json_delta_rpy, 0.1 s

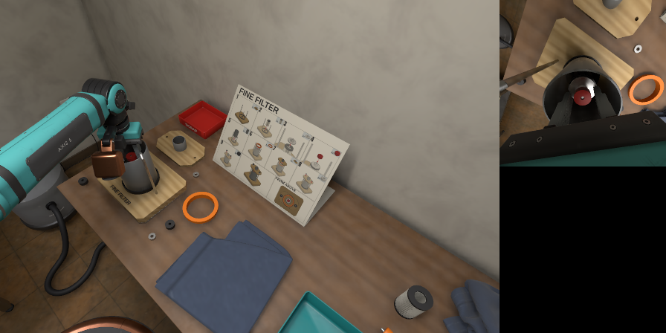R 614 191 977, 0 0 -100, 58 -81 0, 40. Base. Camera 281 -432 1654, 56 33 -76, 52 -85 1

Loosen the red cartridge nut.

{"arm": {"grip": 0.00}}
